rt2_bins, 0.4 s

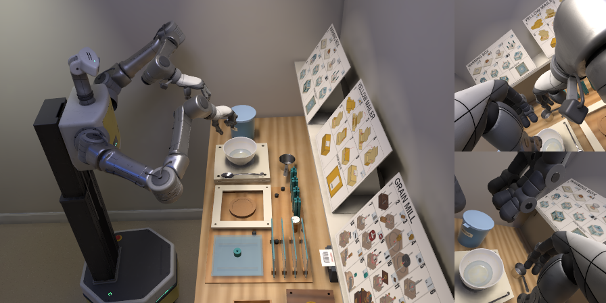R 620 -94 354, 14 10 -99, 80 57 17, 40, tips 14 23 134, 26 79 135, 7 79 135, -11 44 71. L 522 -43 453, 17 -1 -99, -99 0 -17, 22, tips 15 -31 134, 24 -69 136, 7 -70 135, -11 -71 131. Base. Camera 565 -1587 1432, 3 78 -63, 99 -9 -6

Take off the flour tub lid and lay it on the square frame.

0 129 127 127 128 128 128 157 128 128 128 128 128 128 128 128 128 128 128 128 129 126 127 128 128 128 200 128 128 128 128 128 128 128 128 128 128 128 128 114 139 136
